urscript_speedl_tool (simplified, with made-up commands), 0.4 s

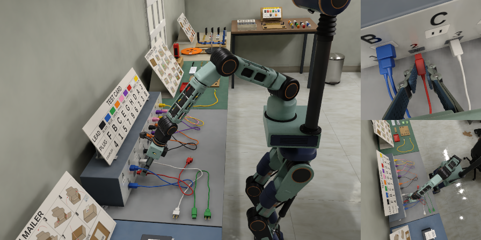R -228 911 1176, -46 88 7, 15 0 99, 20. Base. Camera 968, -3 48 87, 100 7 0

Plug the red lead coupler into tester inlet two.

speedl(in_tool([0.019, 0.002, 0.011, 0.01, -0.06, 0.01]), a=5)
rq_move(255)
set_base([0.000, 0.000, 0.000])
